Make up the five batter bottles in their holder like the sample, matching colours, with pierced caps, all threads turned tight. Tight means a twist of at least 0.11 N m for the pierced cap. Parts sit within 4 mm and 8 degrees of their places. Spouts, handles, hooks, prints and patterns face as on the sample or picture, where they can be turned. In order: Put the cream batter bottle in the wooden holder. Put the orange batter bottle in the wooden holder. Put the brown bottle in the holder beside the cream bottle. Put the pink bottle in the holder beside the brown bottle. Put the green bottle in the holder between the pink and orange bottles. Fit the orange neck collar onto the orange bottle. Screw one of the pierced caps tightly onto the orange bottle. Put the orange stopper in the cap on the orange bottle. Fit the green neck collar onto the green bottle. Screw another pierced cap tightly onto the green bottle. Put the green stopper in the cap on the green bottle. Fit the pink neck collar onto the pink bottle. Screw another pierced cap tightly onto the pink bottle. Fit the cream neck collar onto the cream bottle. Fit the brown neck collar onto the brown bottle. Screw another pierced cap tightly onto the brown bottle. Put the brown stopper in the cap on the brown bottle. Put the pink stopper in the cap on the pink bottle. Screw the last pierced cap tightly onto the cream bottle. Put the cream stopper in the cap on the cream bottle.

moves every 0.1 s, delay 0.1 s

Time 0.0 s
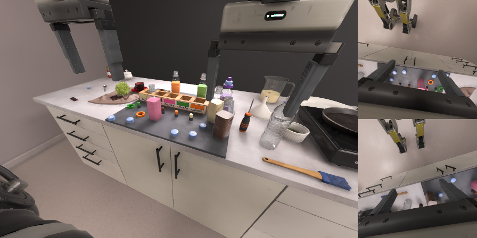C533 R533528297500600500411500546110e584485247 L465519313500600500411500546110e408484272 E527533

hold
R500498500 L500498500
R500492500e500492500 L500492500e500492500
R500484500e500484500 L500485500e500484500
R500478500e500479500 L500478500e500479500
R500474500e499478500 L500474500e502477500
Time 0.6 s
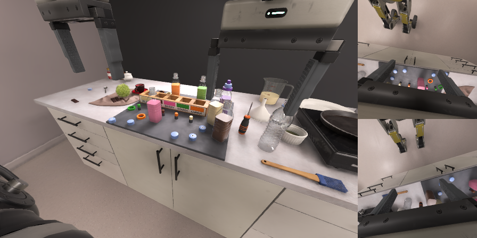C533 R533527297500600500411500546110e584485247 L465519313500600500411500546110e409484272 E527533

R500474500e499478500 L500474500e501477500
R500478500e500478500 L500478500e500479500
R500480500e500479500 L500479500e500479500
R500480500e500479500 L500480500e500479500
R500479500e500479500 L500479500e500479500
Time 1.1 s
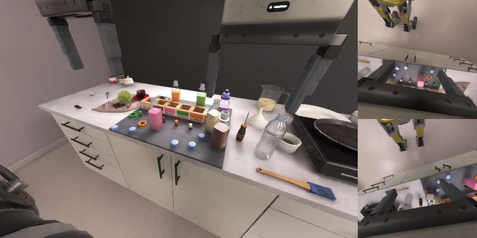C533 R533526297500600500411500546110e584485247 L465518313500600500411500546110e409484272 E527533

R500479500e500479500 L500480500e500479500
R500480500e500479500 L500480500e500479500
R500483500e501480500 L500483500e499480500
R500490500e502484500 L500490500e498485501
hold
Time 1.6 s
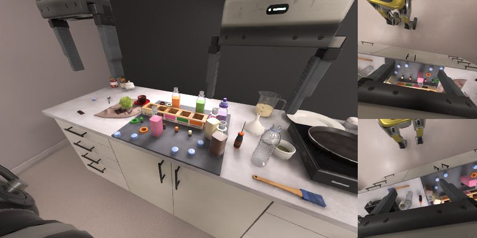C533 R533528297500600500411500546110e584485247 L465519313500600500411500546110e408484272 E527533

hold
hold
hold
hold
B500500503
B500500513
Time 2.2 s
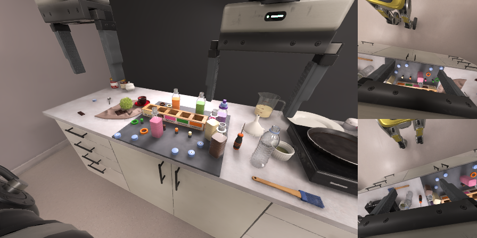C533 R533528297500600500411500546110e584485248 L465520313500600500411500546110e408484272 E527533

B500500527
B500500542
L498500499 B500500554
R499500500 B500500564
B500500570
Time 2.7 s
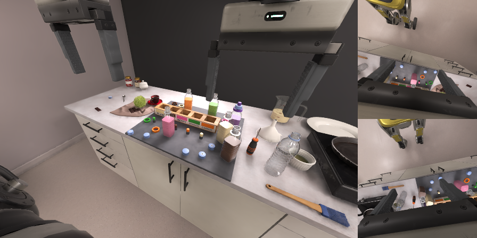C533 R533528297500600500411500546110e583485250 L464520312500600500411500546110e406485270 E527533

R499500500 B500500572
B500500571
B500500568
B500500560
B500500550
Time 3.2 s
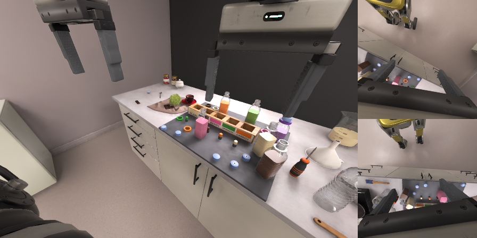C533 R533528297500600500411500546110e583485249 L464520312500600500411500546110e407485270 E527533

B500500537
B500500522
R501500500 L501500501 B502500508
L502500501 B510500500
R502500500 B524500499
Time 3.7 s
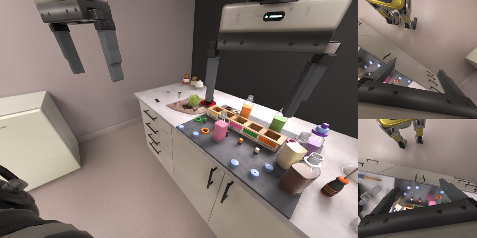C533 R533528297500600500411500546110e585485249 L465520313500600500411500546110e409485274 E527533

B539500500
B551500500
B557500500
B558500500
B555500500
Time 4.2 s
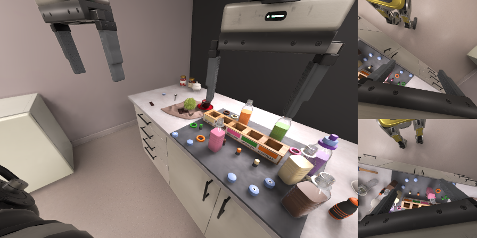C533 R533528297500600500411500546110e586485250 L465520313500600500411500546110e410484275 E527533

B547500500
B535500500
B520500500
B507500499
B499500493
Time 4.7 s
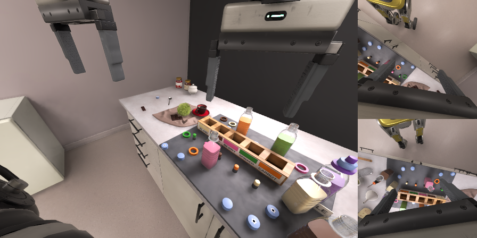C533 R533529297500600500411500546110e584485247 L465520313500600500411500546110e408484272 E527533

L499499498 B498500484
B499500474
L502500501 B501500464
B501500455
B501500447
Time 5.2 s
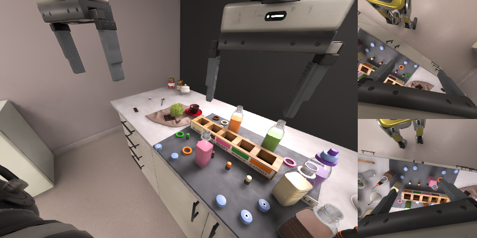C533 R533528297500600500411500546110e585485246 L465520313500600500411500546110e410484274 E527533

B500500440
R501500500 B500500434
B500500429
L501500500 B500500425
B500500421
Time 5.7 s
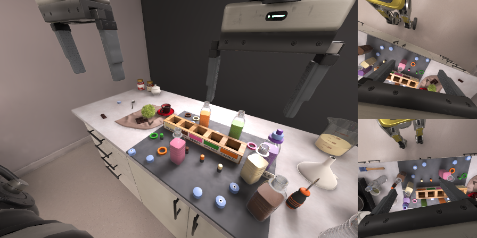C533 R533528297500600500411500546110e585485245 L465520313500600500411500546110e410484275 E527533

B500500419
L500500500 B500500419
B500500419
B500500421
B500500424
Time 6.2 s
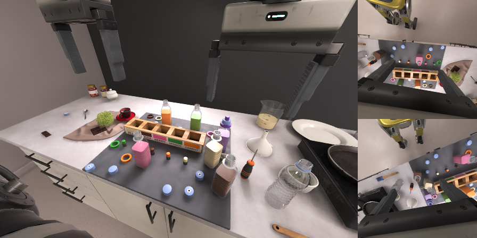C533 R533528297500600500411500546110e585485245 L465520313500600500411500546110e410484275 E527533

B500500428
B500500433
B500500440
B500500447
L499500500 B500500455
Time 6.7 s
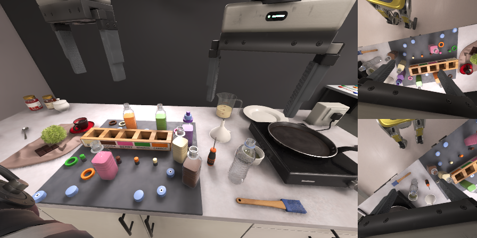C533 R533528297500600500411500546110e585485246 L465520313500600500411500546110e410484274 E527533

B500500463
B500500473
R499500500 B500500482
L499500499 B500500492
hold
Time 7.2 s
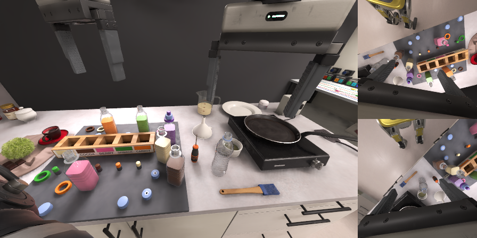C533 R533528297500600500411500546110e584485247 L465520313500600500411500546110e408484273 E527533

L499500500
hold
hold
hold
E513501
E540503
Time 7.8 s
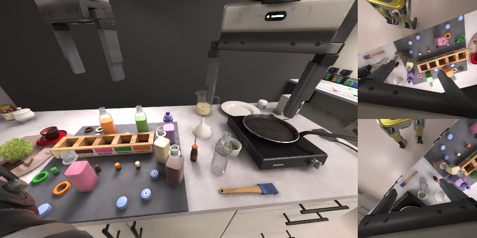C533 R533528297500600500411500546110e584485247 L465520313500600500411500546110e408484273 E527533

E575505
E606507
E624509
E625509
E610508
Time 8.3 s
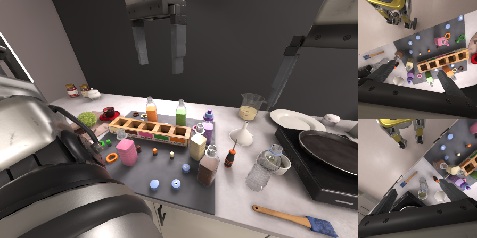C535 R562528277500600500442500581110e585485210 L507519322500600500442500581110e439484311 E554535

E579506
hold
hold
hold
hold
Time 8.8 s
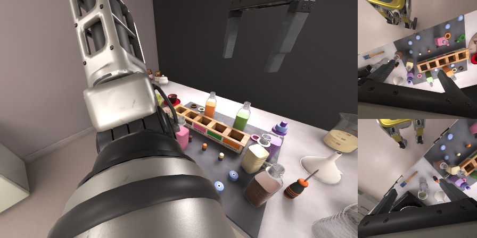C536 R575527255500600500472500596110e574484184 L539518316500600500472500596110e471483328 E574537

hold
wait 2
R500500499 L505500500500497500460
R501500497 L512502501500494500460e511498503
R502500495 L521513502500490500460e518500507
R503500493 L528527503500486500473e523502510
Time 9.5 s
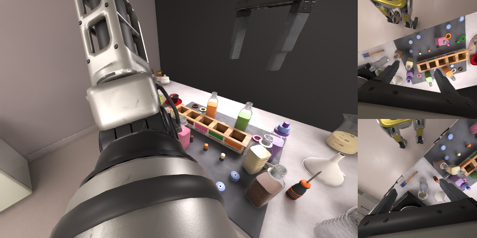C536 R575527254500600500472500596110e575484183 L543519316500600500467500594070e476483330 E574537

R503500491 L531536503500483500500e526503510
R503500488 L531540503500482500500e528505511
R504500486 L531541503500482500500e529505509
R505500485 L531541503500482499500e530507509
R505500484 L530542503500481499500e531508508
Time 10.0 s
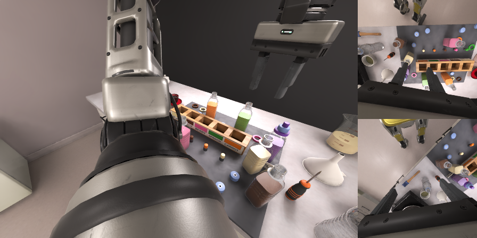C536 R577527248500600500472500596110e576485176 L559539317499600500439499579048e491485335 E574537

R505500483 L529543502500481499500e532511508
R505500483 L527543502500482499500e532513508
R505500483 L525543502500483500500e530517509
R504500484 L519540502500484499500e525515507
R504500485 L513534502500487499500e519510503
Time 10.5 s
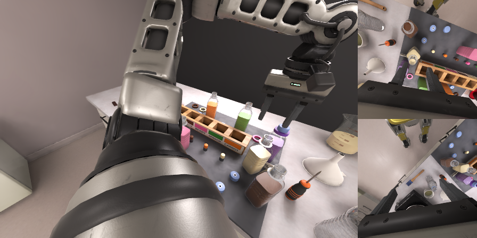C536 R580527239500600500472500596110e576486167 L574563318499600500416499554048e508492339 E574537

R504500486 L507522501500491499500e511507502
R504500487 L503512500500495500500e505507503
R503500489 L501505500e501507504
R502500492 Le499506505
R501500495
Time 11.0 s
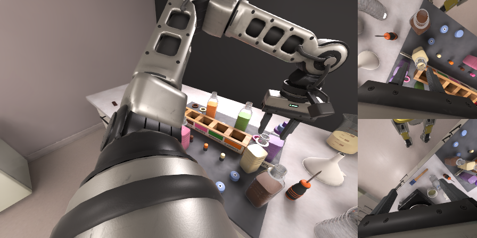C536 R582527232500600500472500596110e576487161 L576571319500600500410500544048e511495340 E574537

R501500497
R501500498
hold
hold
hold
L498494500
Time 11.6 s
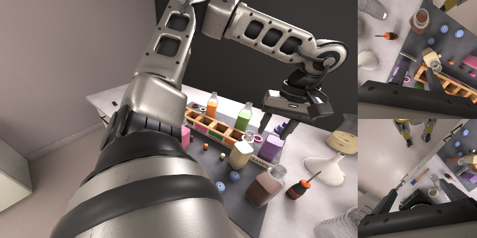C536 R582527231500600500472500596110e576487161 L576571319500600500410500544048e511496341 E574537

L495488502
L483486506
L473489509
L472501509
L478512507
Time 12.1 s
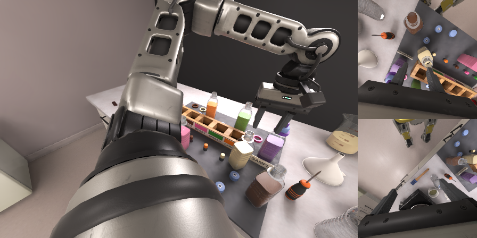C536 R582527231500600500472500596110e577487161 L568566322500600500410500544048e500497344 E574537

L489514504
L496509501
L499505500
hold
hold
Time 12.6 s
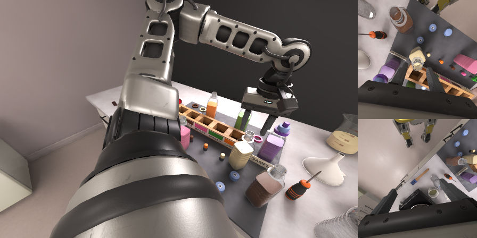C536 R582527231500600500472500596110e576487161 L564571323500600500410500544048e497500346 E574537

hold
hold
L500504501
L500509501
L500513501
L500515500
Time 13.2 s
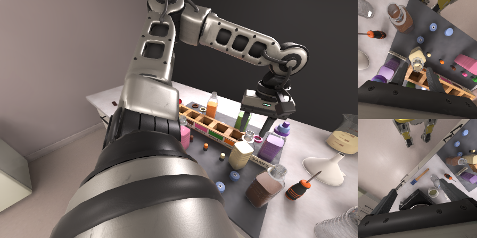C536 R582527231500600500472500596110e576487161 L564575323500600500410500544048e498500346 E574537

L500513500
L500510500
L500505500
hold
L500500500
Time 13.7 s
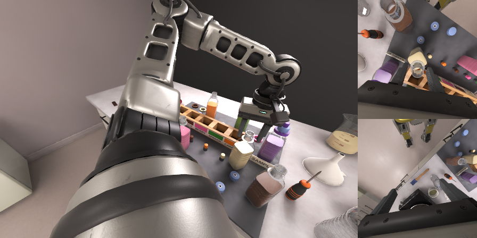C536 R582527231500600500472500596110e576487161 L564579323500600500410500544048e500501347 E574537

hold
L500500500500500500460
L500500500500500500460
L500500500500500500460
L500500500500500500490
L500500500500500500490
L500500500500500500490e500495497
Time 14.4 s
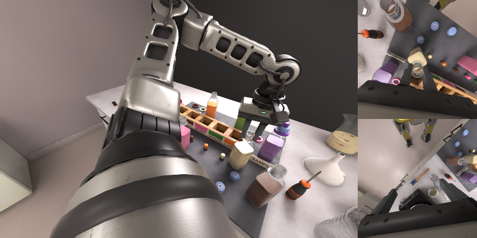C536 R582527231500600500472500596110e576487161 L564579323500600500410500544025e499502347 E574537

Le502489493
Le502485491
L500494500500499500500
L499486501500498500500
L496473506500495500500
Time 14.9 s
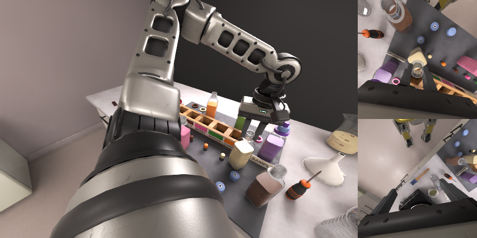C536 R582527231500600500472500596110e576487161 L563576323500600500410500543025e499496344 E574537

L492463513500492500500
L485464522500490500500
L480472531501490500500
L476482537501490500500
L474489540500490500500e467519507
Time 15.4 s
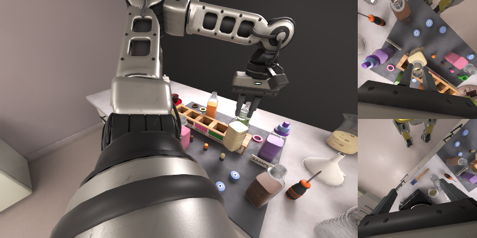C536 R582527231500600500472500596110e576487161 L555561337500600500404500527025e484499345 E574537

L473494542500489500500e469520506
L472497542500489500500e473515501
L472499542501490500500e476511498
L472500542501490500500e479508497
L472499542501489501500
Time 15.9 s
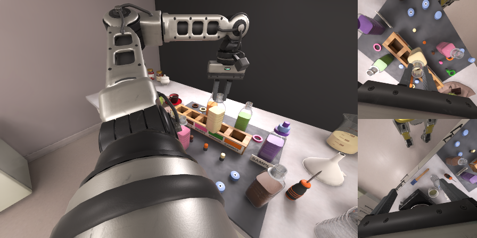C536 R582527231500600500472500596110e576487161 L540559359501600499400501507025e469508346 E574537

L472499543501489501500
L473499542501490500500
L472499542501491500500
L472499542501494501500
L472499542
